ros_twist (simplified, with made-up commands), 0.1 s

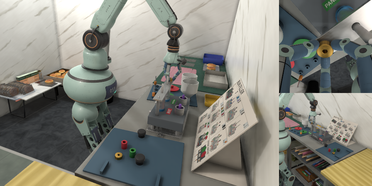R 443 17 193, 0 0 -100, -93 -37 0, 24, tips 0 -21 146, 17 9 146, -17 10 146. Base. Camera 604 -993 543, -29 87 -41, 94 34 5

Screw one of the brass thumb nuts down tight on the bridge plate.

twist: {linear: {x: 0.004, y: -0.001, z: 0.008}, angular: {x: 0.00, y: 0.00, z: 1.09}}
gripper: {position: 0.030}
thumb: {thumb_x: 0.000, thumb_y: -0.021, thumb_z: 0.001}
index: {index_x: 0.016, index_y: 0.013, index_z: 0.001}
middle: {middle_x: -0.013, middle_y: 0.007, middle_z: 0.002}
cmd_vel: {linear: {x: 0.000, y: 0.000}, angular: {z: 0.00}}
